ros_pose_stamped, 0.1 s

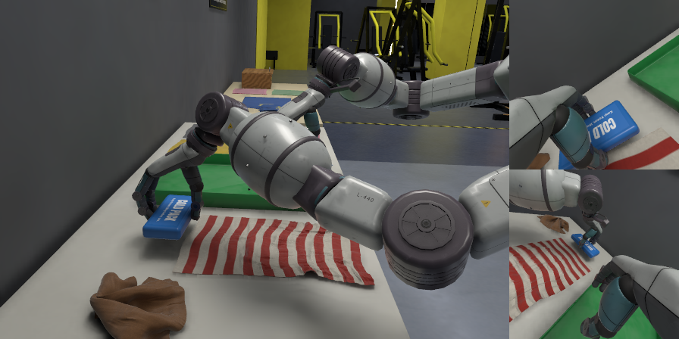R 673 -232 150, 1 1 -100, 94 35 1, 72, tips 21 12 154, 30 104 155, 6 104 155. L 936 -22 69, -1 0 -100, -100 2 0, 75, tips 21 -10 153, 30 -104 155, 6 -105 155. Base. Camera 701 849 465, 6 -95 -32, -100 -7 2
right_pose: {position: {x: 0.6735, y: -0.2319, z: 0.1496}, orientation: {x: 0.572, y: 0.820, z: 0.005, w: 0.001}}
right_gripper: {position: 0.0721}
right_thumb: {thumb_x: 0.0214, thumb_y: 0.0116, thumb_z: 0.1535}
right_index: {index_x: 0.0298, index_y: 0.1040, index_z: 0.1546}
right_middle: {middle_x: 0.0057, middle_y: 0.1042, middle_z: 0.1547}
left_pose: {position: {x: 0.9361, y: -0.0220, z: 0.0686}, orientation: {x: 0.698, y: -0.716, z: -0.001, w: 0.003}}
left_gripper: {position: 0.0747}
left_thumb: {thumb_x: 0.0214, thumb_y: -0.0096, thumb_z: 0.1535}
left_index: {index_x: 0.0301, index_y: -0.1044, index_z: 0.1545}
left_middle: {middle_x: 0.0057, middle_y: -0.1051, middle_z: 0.1545}
base: {forward: 0.0000, left: 0.0000, turn_left: 0.000}

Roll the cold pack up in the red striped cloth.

right_pose: {position: {x: 0.6727, y: -0.2317, z: 0.1495}, orientation: {x: 0.572, y: 0.821, z: 0.006, w: 0.000}}
right_gripper: {position: 0.0722}
right_thumb: {thumb_x: 0.0215, thumb_y: 0.0122, thumb_z: 0.1536}
right_index: {index_x: 0.0297, index_y: 0.1034, index_z: 0.1546}
right_middle: {middle_x: 0.0057, middle_y: 0.1037, middle_z: 0.1547}
left_pose: {position: {x: 0.9667, y: -0.0220, z: 0.0566}, orientation: {x: 0.699, y: -0.715, z: 0.004, w: -0.002}}
left_gripper: {position: 0.0597}
left_thumb: {thumb_x: 0.0217, thumb_y: -0.0279, thumb_z: 0.1525}
left_index: {index_x: 0.0298, index_y: -0.0932, index_z: 0.1538}
left_middle: {middle_x: 0.0063, middle_y: -0.0975, middle_z: 0.1535}
base: {forward: 0.0001, left: -0.0001, turn_left: 0.000}
